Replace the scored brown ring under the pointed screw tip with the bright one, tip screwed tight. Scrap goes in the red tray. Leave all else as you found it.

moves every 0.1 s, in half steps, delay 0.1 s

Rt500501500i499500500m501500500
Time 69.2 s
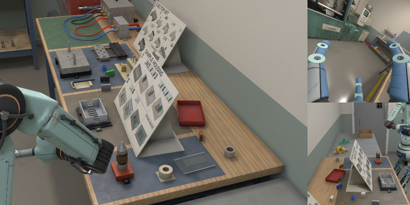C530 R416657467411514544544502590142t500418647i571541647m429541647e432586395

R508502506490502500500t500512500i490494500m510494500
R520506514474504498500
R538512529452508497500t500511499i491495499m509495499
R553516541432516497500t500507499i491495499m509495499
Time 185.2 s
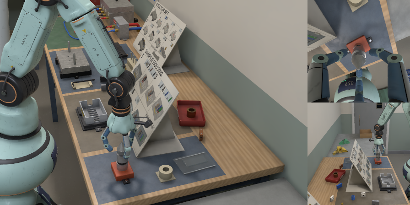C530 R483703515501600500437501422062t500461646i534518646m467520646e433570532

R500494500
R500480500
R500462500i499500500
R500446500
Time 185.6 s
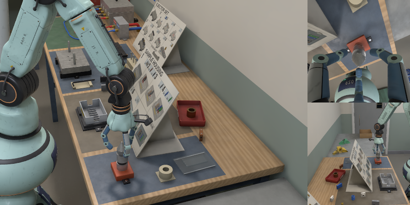C530 R483700515501600500437501422063t500461646i534519647m466520646e431570532

R500432500498500496500
R500428500498500494500
R498424500496500488500
R498422500494500478500
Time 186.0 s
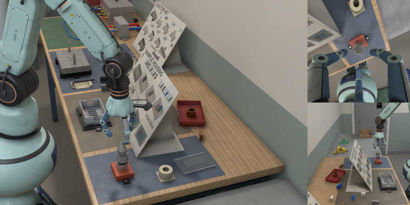C530 R483685515505600499437502422062t500461646i534519647m466520646e420565535

R496422502492500472500
R496426502490500468500
R498428500491500464500
R498432500491500462500
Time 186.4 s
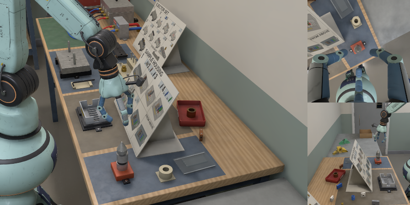C530 R483668515527596492439511422062t500461646i534519647m466520646e398561541

R498440500492500468500
R498456502494500478500
R500474500496500486500
R500490500498500494500
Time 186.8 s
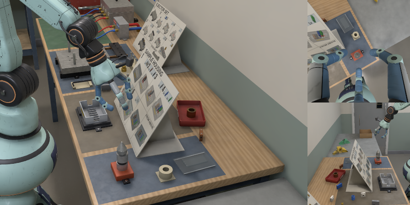C530 R482656515547587487442520421062t500461646i534519647m466520646e380562547

hold
hold
hold
hold
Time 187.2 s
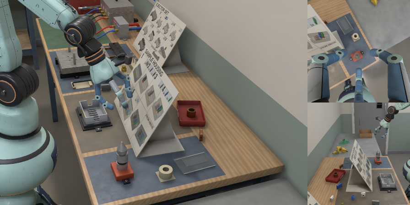C530 R483655515548587487442520421062t500461646i534519647m466520646e378563548

hold
hold
hold
hold
